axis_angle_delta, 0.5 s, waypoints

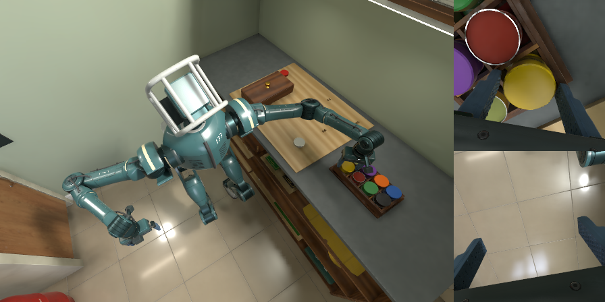R 230 -405 33, -1 -1 -100, 0 100 -1, 110. L 452 528 61, 1 0 -100, -71 -70 0, 66. Base. Camera 575 -91 947, -48 19 -86, 50 86 -10

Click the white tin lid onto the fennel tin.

right position: 0.0 0.0 0.0
left position: -1.0 -0.3 2.4; rotation: -0.16 -0.99 0.04 0.1; gripper: 7.2
base: 0.0 0.0 0.0
